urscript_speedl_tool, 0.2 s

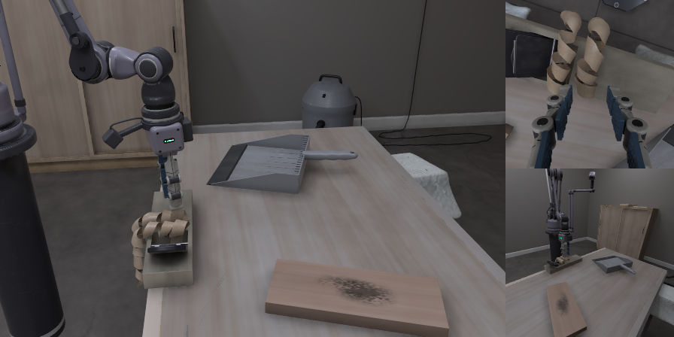R -149 404 736, 4 100 1, -39 0 92, 40. Camera 1218, 0 43 90, 100 0 0

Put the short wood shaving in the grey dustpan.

speedl(in_tool([-0.003, 0.004, 0.076, 0.00, 0.00, 0.02]), a=5)
rq_move(158)
